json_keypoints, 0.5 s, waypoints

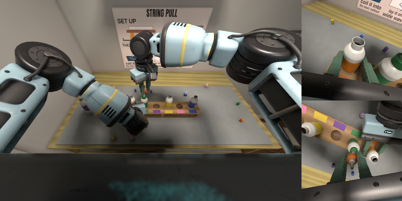R 488 28 1058, -1 1 -100, -61 79 1, 23. L 487 106 953, 86 25 -45, 27 -96 -1, 37. Base. Head 0 50. Camera 128 0 1407, 64 0 -77, 0 -100 0
{"right": {"points": [489.3, 27.3, 1177.6, 500.9, 11.2, 1057.3, 474.7, 45.6, 1057.9]}, "left": {"points": [384.8, 76.4, 1007.3, 495.3, 78.7, 952.5, 479.7, 133.7, 953.1]}, "base": [0.0, 0.0, 0.000], "head": [0.001, 0.879]}

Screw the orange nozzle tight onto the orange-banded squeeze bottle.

{"right": {"points": [488.8, 104.7, 1160.1, 501.2, 93.1, 1039.7, 472.6, 119.1, 1040.5]}, "left": {"points": [384.8, 76.2, 1007.4, 494.6, 80.8, 952.5, 480.3, 131.2, 953.1]}, "base": [0.3, -0.1, 0.000]}
